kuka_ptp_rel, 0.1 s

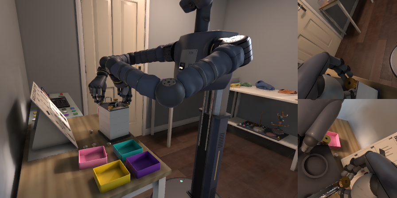R joints 72 60 -80 108 83 -50 -6, 520 -197 190, 0 0 -100, 62 79 0, 21, tips 14 29 125, 24 65 126, 6 64 125, -10 40 62, -21 40 55. L joints 64 7 -70 87 93 -82 -55, 405 -107 191, 0 0 -100, 62 79 0, 22, tips 14 -28 124, 23 -66 125, 6 -64 124, -10 -40 59, -22 -40 54. Torso joints 759. Base. Camera 649 680 437, -41 -87 -26, -91 42 3

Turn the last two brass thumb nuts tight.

R: PTP_REL {A1 -0.28, A2 -2.02, A3 1.24, A4 -4.34, A5 7.07, A6 -4.50, A7 -13.61}
R: GRIP(26.7)
L: PTP_REL {A1 -0.79, A2 1.96, A3 -0.19, A4 4.11, A5 -5.10, A6 3.32, A7 10.58}
L: GRIP(23.0)
